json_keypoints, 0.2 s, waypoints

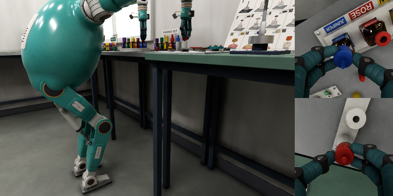R 539 -354 945, 0 0 -100, 93 36 0, 18, tips 0 -19 145, 12 17 146, -12 15 146. L 401 -124 954, 0 0 -100, 51 86 0, 17, tips 0 18 145, 12 -16 145, -12 -16 146. Base. Camera -270 -1100 883, 56 78 -28, 81 -58 -2
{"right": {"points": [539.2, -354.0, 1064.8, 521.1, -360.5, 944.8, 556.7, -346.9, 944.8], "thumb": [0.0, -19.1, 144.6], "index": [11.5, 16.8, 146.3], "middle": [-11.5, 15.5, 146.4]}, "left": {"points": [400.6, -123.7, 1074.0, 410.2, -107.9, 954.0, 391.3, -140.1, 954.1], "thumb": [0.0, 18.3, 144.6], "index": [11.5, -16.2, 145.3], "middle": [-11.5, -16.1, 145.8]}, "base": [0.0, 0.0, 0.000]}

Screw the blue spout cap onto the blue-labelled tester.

{"right": {"points": [537.2, -349.4, 1112.2, 526.2, -353.2, 992.2, 547.8, -345.0, 992.2], "thumb": [0.0, 14.6, 126.2], "index": [11.5, -10.2, 133.3], "middle": [-11.5, -10.0, 132.9]}, "left": {"points": [402.1, -123.3, 1073.1, 412.9, -121.8, 953.1, 390.3, -125.6, 953.2], "thumb": [0.0, -12.5, 128.9], "index": [11.5, 9.7, 132.7], "middle": [-11.5, 12.0, 131.8]}, "base": [-0.2, -0.2, 0.000]}
